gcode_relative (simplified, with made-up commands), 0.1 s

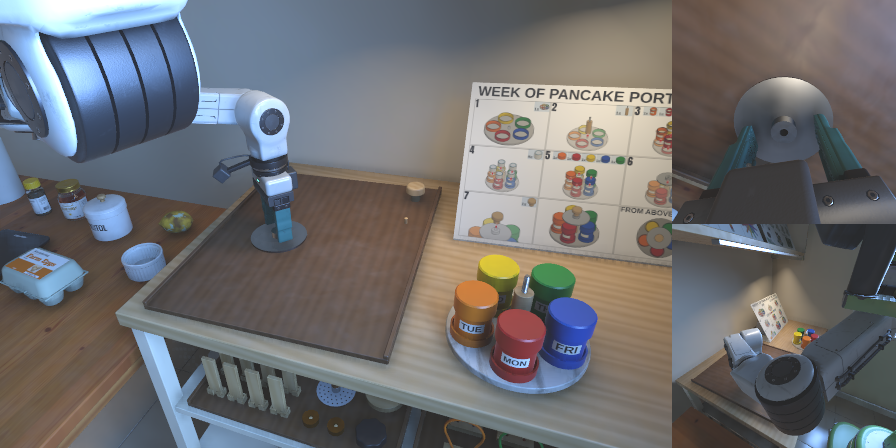R 741 103 36, 0 0 -100, -71 -71 0, 63. Base. Camera 51 -287 531, 79 31 -54, 33 -94 -5

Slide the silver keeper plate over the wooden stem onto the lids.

G91 G1 X-0.5 Y0.9 Z-1.5 A0.0 B0.0 C0.0 S43.9
